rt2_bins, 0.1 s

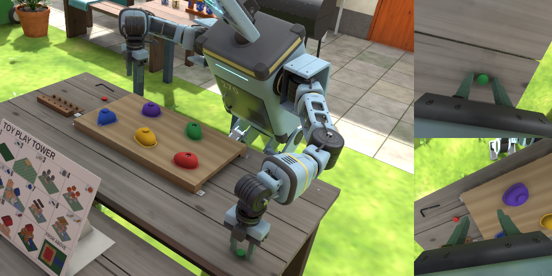R 386 -325 955, 0 0 -100, -1 100 0, 62. L 609 497 819, 0 0 -100, -18 98 0, 42. Base. Camera 1278 952 1684, -61 -58 -54, -73 68 9

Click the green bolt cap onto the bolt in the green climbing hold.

0 128 128 128 128 128 128 112 128 128 128 128 128 128 221 128 128 128
